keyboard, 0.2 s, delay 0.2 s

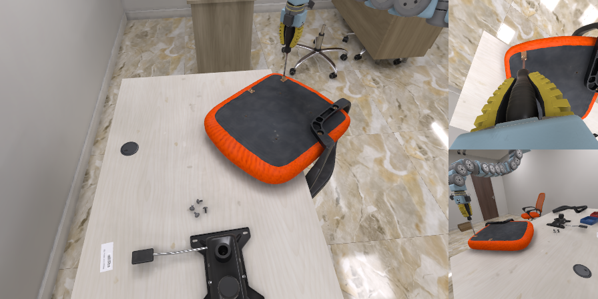R 245 604 1018, 0 100 0, 79 0 -61, 18. Base. Camera 854, -1 78 63, 100 2 0

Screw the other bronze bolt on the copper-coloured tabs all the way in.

> f1 w1 e3 x14
